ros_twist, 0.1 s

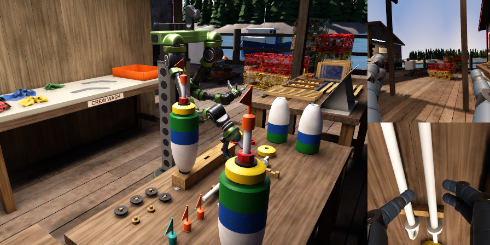R 695 -499 105, 21 1 -98, -98 -2 -21, 42, tips 0 -31 145, 12 29 146, -12 29 146. L 178 440 238, -39 84 38, 88 46 -12, 126, tips 0 75 145, 12 -74 147, -12 -74 147. Base. Camera 1281 -1600 726, -60 73 -34, 77 63 -1

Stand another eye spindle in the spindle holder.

right_twist: {linear: {x: 0.000, y: 0.000, z: 0.000}, angular: {x: 0.00, y: 0.00, z: 0.00}}
right_gripper: {position: 0.042}
right_thumb: {thumb_x: 0.000, thumb_y: 0.000, thumb_z: 0.000}
right_index: {index_x: 0.000, index_y: 0.000, index_z: 0.000}
right_middle: {middle_x: 0.000, middle_y: 0.000, middle_z: 0.000}
left_twist: {linear: {x: 0.000, y: 0.000, z: 0.000}, angular: {x: 0.00, y: 0.00, z: 0.00}}
left_gripper: {position: 0.126}
left_thumb: {thumb_x: 0.000, thumb_y: 0.000, thumb_z: 0.000}
left_index: {index_x: 0.000, index_y: 0.000, index_z: 0.000}
left_middle: {middle_x: 0.000, middle_y: 0.000, middle_z: 0.000}
cmd_vel: {linear: {x: 0.000, y: 0.000}, angular: {z: 0.00}}
